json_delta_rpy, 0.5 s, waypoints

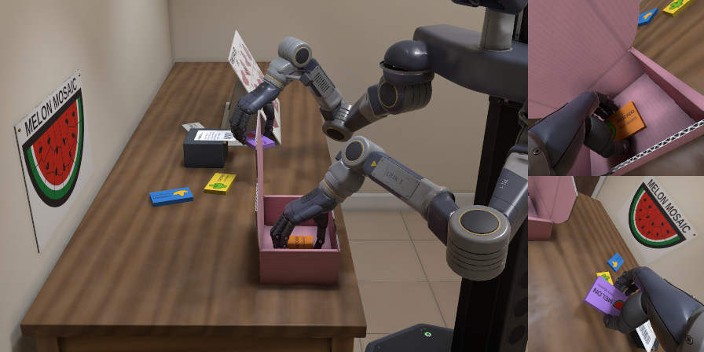R 390 -410 903, 3 -6 -100, 100 6 3, 52, tips 15 14 124, 21 81 125, 4 82 125, -13 82 121, -28 78 109. L 467 -41 799, 6 5 -100, -88 47 -3, 58, tips 14 -12 124, 21 -85 125, 4 -85 126, -13 -83 122, -28 -82 110. Base. Camera 1022 888 1464, -41 -81 -42, -89 45 -1

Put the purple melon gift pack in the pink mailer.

{"right": {"position": {"x": 0.0, "y": 0.1, "z": 0.1}, "grip": 0.39, "thumb": {"thumb_x": 0.0, "thumb_y": 18.0, "thumb_z": -3.0}, "index": {"index_x": -0.4, "index_y": -10.0, "index_z": -1.0}, "middle": {"middle_x": -0.4, "middle_y": -4.5, "middle_z": -0.7}, "ring": {"ring_x": 1.0, "ring_y": -1.0, "ring_z": 1.0}, "little": {"little_x": 0.0, "little_y": -0.5, "little_z": -0.1}}, "left": {"position": {"x": -0.1, "y": 0.0, "z": -0.1}, "rotation": {"roll": 0.0, "pitch": 0.1, "yaw": 0.0}, "grip": 0.71, "thumb": {"thumb_x": 1.1, "thumb_y": 7.3, "thumb_z": 0.1}, "index": {"index_x": 0.0, "index_y": -3.1, "index_z": -0.1}, "middle": {"middle_x": 0.0, "middle_y": -3.1, "middle_z": 0.0}, "ring": {"ring_x": 1.0, "ring_y": -4.1, "ring_z": 0.0}, "little": {"little_x": -0.2, "little_y": -7.4, "little_z": -1.0}}}
